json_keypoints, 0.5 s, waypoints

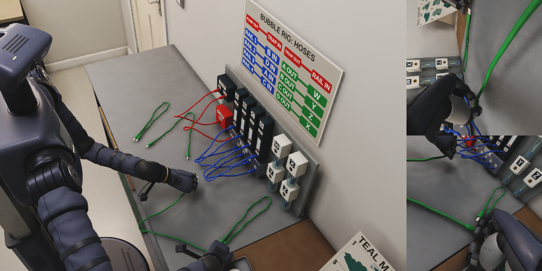R 432 -371 4, -7 13 -99, 81 58 2, 6, tips 17 31 106, 18 61 108, 6 44 74, -10 40 66, -22 39 60. L 496 -71 37, 64 37 -68, -50 87 0, 0, tips 15 -37 124, 16 -57 125, 7 -45 63, -10 -43 56, -22 -42 51. Base. Camera 170 -858 1157, 30 64 -71, 90 -43 0
{"right": {"points": [440.9, -387.0, 123.1, 421.5, -378.8, 4.3, 442.6, -363.6, 4.7], "thumb": [17.2, 31.4, 106.0], "index": [17.9, 61.3, 107.7], "middle": [6.3, 43.7, 74.5], "ring": [-9.8, 40.2, 65.9], "little": [-21.6, 39.0, 59.7]}, "left": {"points": [420.0, -115.2, 118.0, 491.4, -62.7, 36.5, 501.4, -80.0, 36.6], "thumb": [15.3, -37.1, 124.2], "index": [16.0, -56.5, 125.4], "middle": [6.6, -44.7, 62.8], "ring": [-10.3, -43.1, 56.2], "little": [-21.8, -41.8, 51.1]}, "base": [0.0, 0.0, 0.000]}

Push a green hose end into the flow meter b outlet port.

{"right": {"points": [426.8, -395.4, 114.8, 418.7, -378.6, -4.7, 442.8, -361.2, -0.1], "thumb": [17.3, 31.0, 106.6], "index": [15.9, 69.5, 111.8], "middle": [6.3, 43.7, 74.6], "ring": [-9.9, 40.2, 65.7], "little": [-21.4, 39.0, 59.8]}, "left": {"points": [420.6, -116.3, 117.2, 492.0, -63.9, 35.5, 502.0, -81.4, 35.6], "thumb": [19.4, -63.4, 113.1], "index": [21.8, -28.8, 111.6], "middle": [6.5, -44.9, 63.1], "ring": [-10.2, -42.4, 56.3], "little": [-21.1, -41.0, 51.9]}}
